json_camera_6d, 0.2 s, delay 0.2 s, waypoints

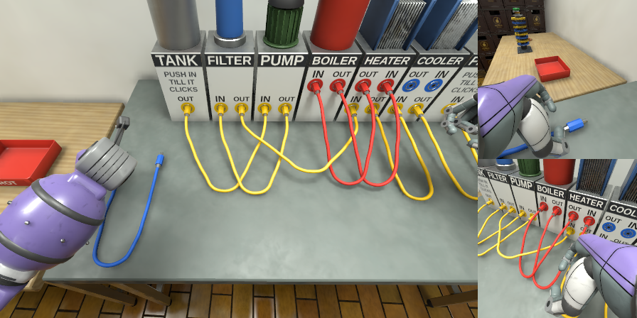R 403 -31 418, -41 74 53, -17 -63 75, 16, tips 17 25 107, 17 68 108, 6 43 74, -10 40 66. L -316 10 577, 3 11 99, 100 5 -4, 16, tips 17 -25 107, 17 -69 108, 6 -43 75, -10 -40 66. Base. Head 0 52. Camera 501, 0 -62 -79
{"right": {"position": [0.403, -0.031, 0.418], "rotation": [-0.893, -0.221, -0.391, -0.173, -0.634, 0.754], "gripper": 0.016, "thumb": [0.017, 0.025, 0.107], "index": [0.017, 0.068, 0.108], "middle": [0.006, 0.043, 0.074], "ring": [-0.010, 0.040, 0.066]}, "left": {"position": [-0.316, 0.010, 0.577], "rotation": [0.049, -0.993, 0.104, 0.998, 0.046, -0.035], "gripper": 0.016, "thumb": [0.017, -0.025, 0.107], "index": [0.017, -0.069, 0.108], "middle": [0.006, -0.043, 0.075], "ring": [-0.010, -0.040, 0.066]}, "base": [0.000, 0.000, 0.000], "head": [0.000, 0.906]}

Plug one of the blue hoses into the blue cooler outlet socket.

{"right": {"position": [0.403, -0.031, 0.418], "rotation": [-0.893, -0.222, -0.391, -0.173, -0.634, 0.754], "gripper": 0.015, "thumb": [0.017, 0.026, 0.106], "index": [0.017, 0.069, 0.108], "middle": [0.006, 0.044, 0.074], "ring": [-0.010, 0.041, 0.065]}, "left": {"position": [-0.316, 0.015, 0.585], "rotation": [0.052, -0.993, 0.102, 0.998, 0.048, -0.040], "gripper": 0.016, "thumb": [0.017, -0.025, 0.107], "index": [0.016, -0.069, 0.108], "middle": [0.006, -0.043, 0.075], "ring": [-0.010, -0.040, 0.066]}, "base": [0.000, 0.000, 0.000], "head": [0.002, 0.906]}
